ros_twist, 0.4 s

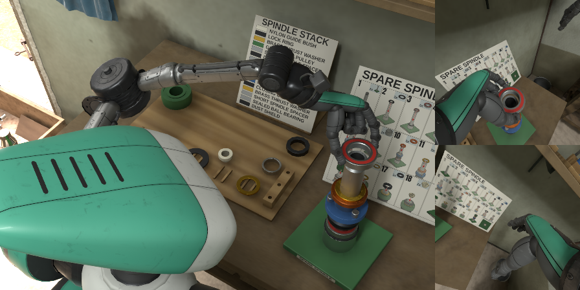R 467 -407 404, 2 0 -100, 100 3 2, 96, tips 15 -12 123, 21 106 124, 4 106 125, -13 107 122, -28 104 102. L 488 -128 321, -22 -52 -83, -91 42 -2, 40, tips 16 -8 125, 15 -83 126, 6 -45 63, -10 -43 56, -22 -41 51. Base. Camera -149 -341 1050, 51 44 -74, 61 -79 -5

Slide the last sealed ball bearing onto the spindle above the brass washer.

right_twist: {linear: {x: 0.000, y: 0.000, z: 0.000}, angular: {x: 0.00, y: 0.00, z: 0.00}}
right_gripper: {position: 0.096}
right_thumb: {thumb_x: 0.000, thumb_y: 0.000, thumb_z: 0.000}
right_index: {index_x: 0.000, index_y: 0.000, index_z: 0.000}
right_middle: {middle_x: 0.000, middle_y: 0.000, middle_z: 0.000}
right_ring: {ring_x: 0.000, ring_y: 0.000, ring_z: 0.000}
right_little: {little_x: 0.000, little_y: 0.000, little_z: 0.000}
left_twist: {linear: {x: 0.002, y: 0.000, z: -0.047}, angular: {x: 0.00, y: 0.00, z: 0.00}}
left_gripper: {position: 0.025}
left_thumb: {thumb_x: 0.000, thumb_y: 0.000, thumb_z: 0.000}
left_index: {index_x: 0.000, index_y: 0.000, index_z: 0.000}
left_middle: {middle_x: 0.000, middle_y: 0.000, middle_z: 0.000}
left_ring: {ring_x: 0.000, ring_y: 0.000, ring_z: 0.000}
left_little: {little_x: 0.000, little_y: 0.000, little_z: 0.000}
cmd_vel: {linear: {x: 0.000, y: 0.000}, angular: {z: 0.000}}
